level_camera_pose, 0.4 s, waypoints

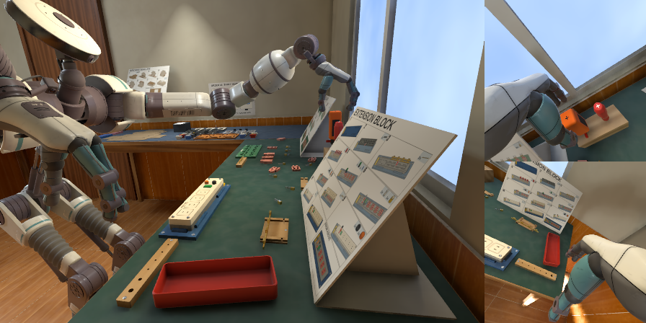R -268 155 364, 0 100 0, 95 0 -32, 119, tips 21 -14 152, 30 130 154, 6 130 155. L 356 85 967, -1 100 1, -98 -1 20, 78, tips 22 -8 153, 30 -106 155, 6 -107 154. Base. Camera 329, -2 28 96, 100 6 0
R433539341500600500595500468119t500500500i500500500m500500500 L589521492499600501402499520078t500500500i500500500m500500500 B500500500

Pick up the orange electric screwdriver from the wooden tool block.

L589533492499600501402498520061t500491500i500509500m500510500
